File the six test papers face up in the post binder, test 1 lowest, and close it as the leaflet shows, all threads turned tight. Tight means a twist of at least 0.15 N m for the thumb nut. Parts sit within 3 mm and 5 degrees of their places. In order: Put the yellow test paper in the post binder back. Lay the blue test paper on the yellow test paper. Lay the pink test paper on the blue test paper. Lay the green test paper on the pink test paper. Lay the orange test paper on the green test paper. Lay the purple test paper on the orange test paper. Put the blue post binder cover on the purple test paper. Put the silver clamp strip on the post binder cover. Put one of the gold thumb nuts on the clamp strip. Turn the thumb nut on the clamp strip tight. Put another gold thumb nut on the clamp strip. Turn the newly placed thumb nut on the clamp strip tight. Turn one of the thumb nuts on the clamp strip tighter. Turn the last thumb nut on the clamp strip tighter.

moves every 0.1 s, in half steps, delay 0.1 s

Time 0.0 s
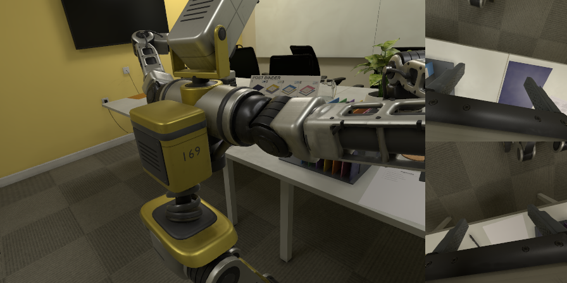C524 R594579371500600500437500578110e576528301 L508570510500600500436500577110e437504505

hold
B500500497
B500500490
B500500481
B500500471
B500500461
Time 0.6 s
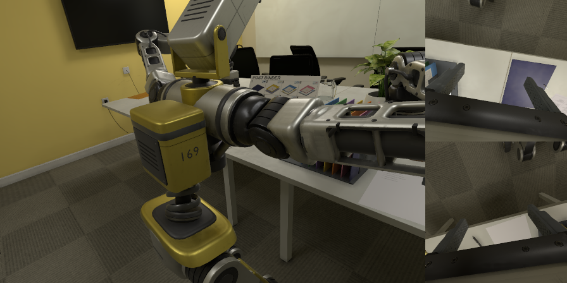C524 R592579365500600500441500581110e570528297 L515570509500600500441500581110e444504507

R499500497 L503500499 B500500453
B500500446
B500500439
B500500433
B500500428
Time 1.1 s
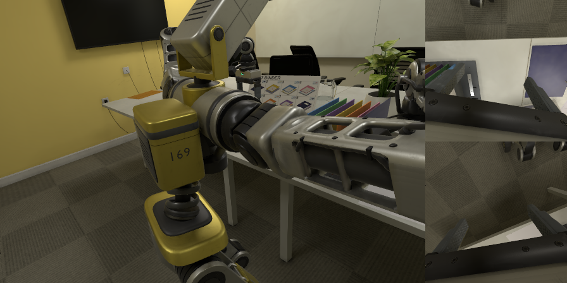C524 R583579343500600500460500592110e547528281 L539570500500600500460500592110e469504514

B500500425
B500500423
B500500421
B500500421
B500500422
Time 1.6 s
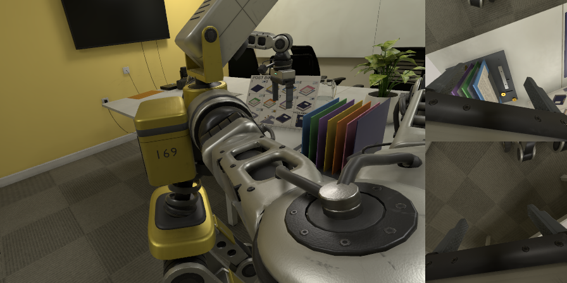C524 R564579316500600500489500599110e510528268 L568570479500600500489500599110e505504513

B500500425
B500500429
B500500434
B500500439
B500500446
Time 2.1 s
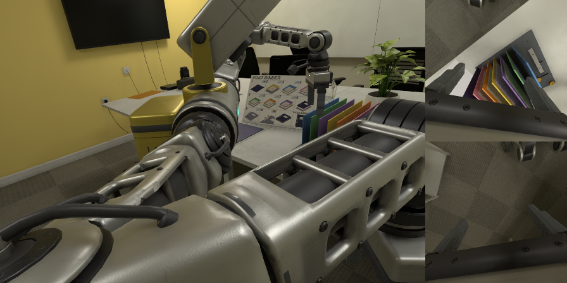C524 R540579299500600500516500599110e476528266 L588570455500600500515500599110e536504504

B500500453
B500500462
B500500471
R502500501 B500500481
L499500502 B500500490
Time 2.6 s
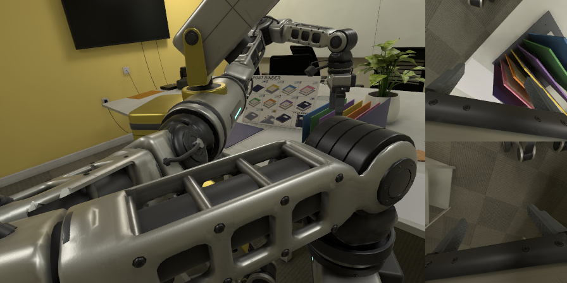C524 R527579292500600500529500596110e459528268 L595570440500600500528500596110e550504496

B497500498
B490500501
B480500500
B470500499
L497498501 B460500500
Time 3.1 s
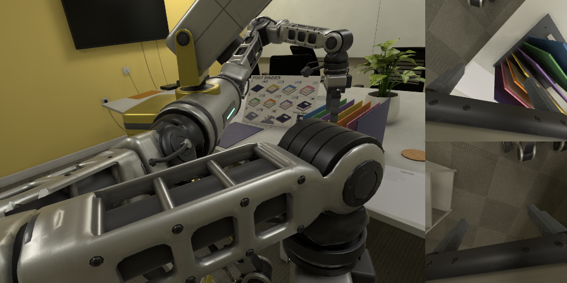C524 R519580294500600500529500596110e451528271 L587570442500600500529500596110e543504498

B452500500
B446500500
B441500500
B437500500
B434500500
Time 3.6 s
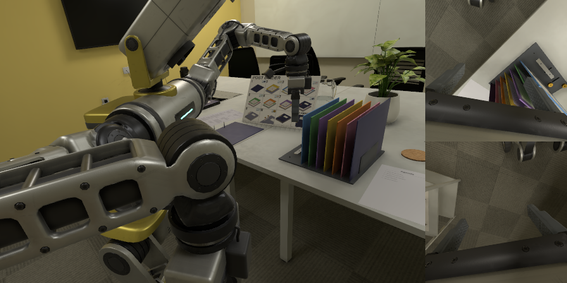C524 R490580303500600500529500596110e422528279 L558570451500600500529500596110e514504507

B433500500
B434500500
B436500500
B439500500
B445500500
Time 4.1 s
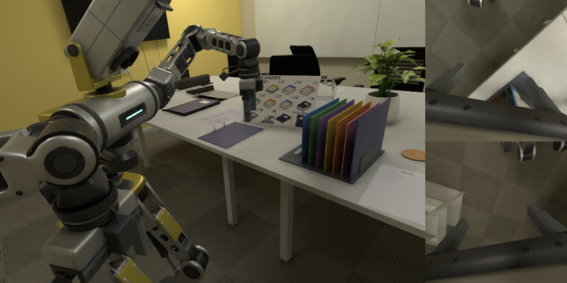C524 R455579314500600500529500596110e387528290 L523570462500600500529500596110e479504518

B451500500
B458500500
B467500500
B477500500
B486500500
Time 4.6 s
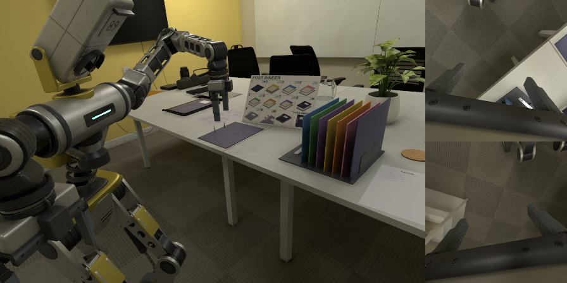C524 R435579320500600500529500596110e367528296 L503570468500600500529500596110e459504524

hold
B500500504
B501500511
B500500518
B500500525
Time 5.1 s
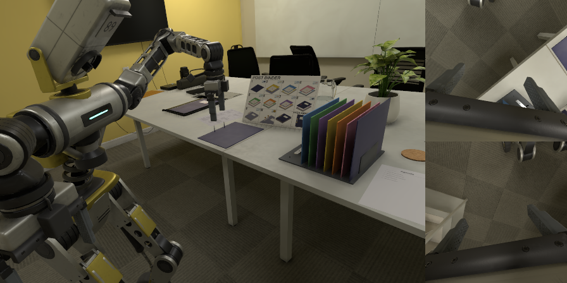C524 R437579321500600500526500596110e369528296 L500570471500600500526500597110e455504526

R502500501 L499500502 B499500531
B499500537
B500500544
B500500550
B500500555
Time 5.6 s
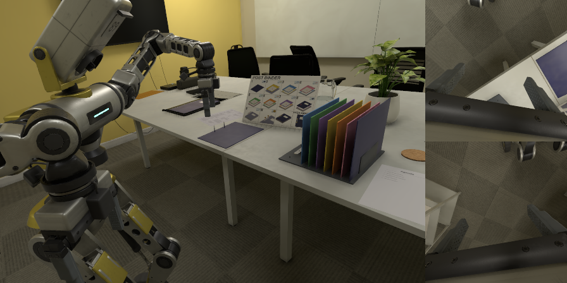C524 R452580329500600500511500599110e390529293 L491570487500600500511500599110e438504535

L499500502 B500500559
B500500564
R502500501 B500500568
B500500572
B500500575
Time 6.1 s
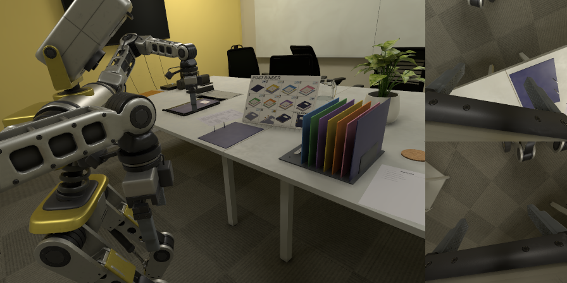C524 R474579347500600500486500599110e422529296 L472570510500600500486500599110e408505542

B500500578
B500500580
B500500581
B500500582
B500500583
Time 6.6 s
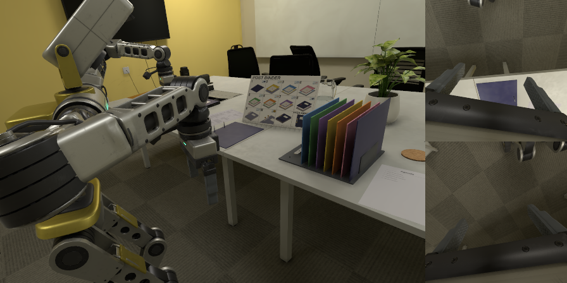C524 R493579375500600500457500590110e459529311 L441570530500600500456500590110e371505541

R499500502 B500500583
B500500582
R500500500 B500500581
B500500579
B500500576
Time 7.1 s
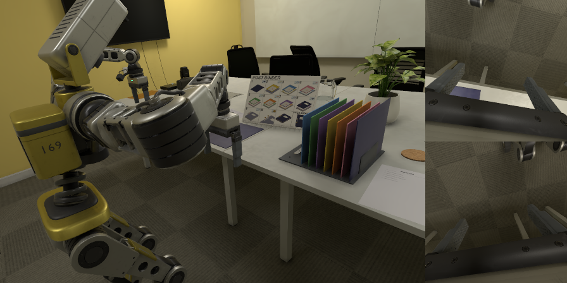C524 R502580409500600500431500572110e491530338 L405570540500600500430500572110e335505528

B500500573
B500500570
B500500567
B500500562
B500500557
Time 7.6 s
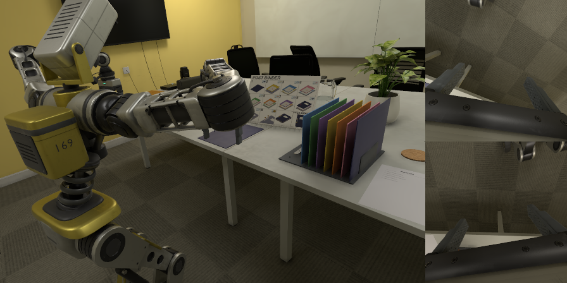C524 R502579438500600500414500551110e510530366 L374570539500600500414500551110e309505509

B500500551
B500500546
R501500498 B500500540
B500500534
B500500528
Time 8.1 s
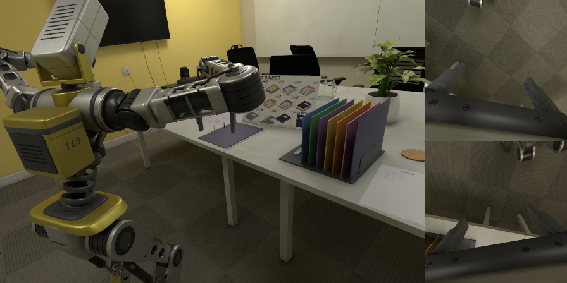C524 R498579456500600500407500536110e517529387 L355570534500600500407500536110e296505494

L502500501 B500500521
B500500514
R501500498 L502500501 B500500508
hold
hold
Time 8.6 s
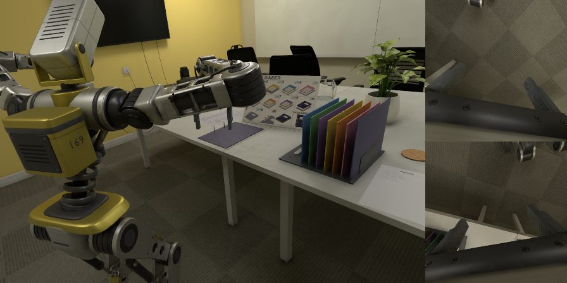C524 R496580461500600500405500531110e518528392 L349570532500600500405500531110e292504489

hold
hold
R498502504502504501500
R497506507503508503500
R496510514505514509500
R495514522508520512500
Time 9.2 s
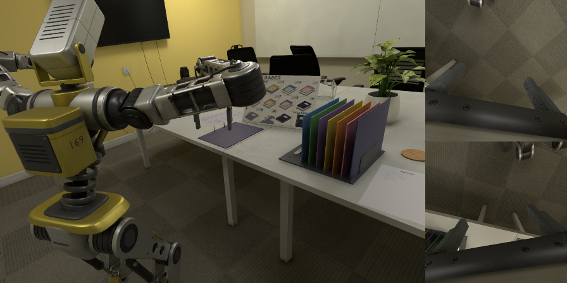C524 R496580462498600502407497536110e518529392 L349570532500600500405500531110e293504489

R493518525510526513500
R492520532512532516500
R494522537513538519500
R497524540514544522500
R500526544515550524500
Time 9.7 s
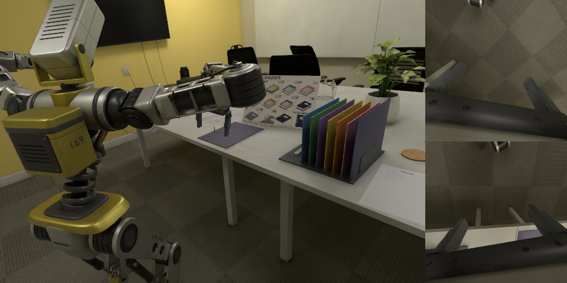C524 R494586471484598515423479560110e518529392 L349570532500600500405500531110e293504489

R506526546515556526500
R513528550515560531500
R521528551516566533500
R533528548516570533500
R544528544518572534500
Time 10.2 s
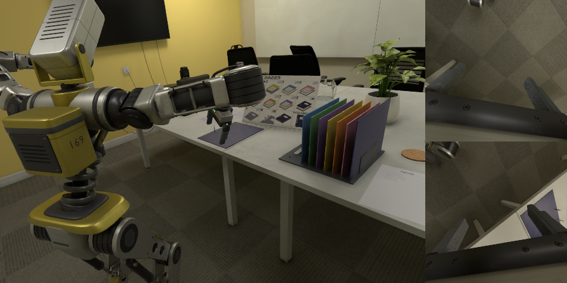C524 R498594484474588540477454586110e518529392 L349570532500600500405500531110e293504489

R555530538518576534500
R568530530519578535500e498502495
R579528520521578536500e498506495
R588526509522578534500e497500492
R596526495523576532500
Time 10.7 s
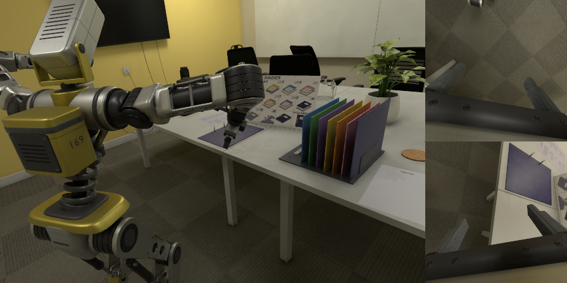C524 R516602492488570570554445564110e518529390 L349570532500600500405500531110e293504489

R602524482527574532500
R607520467529572528500e498498495
R604514452531568525500e497494497
R601510440532564521500e497496497
R596502431536558518500e498498495
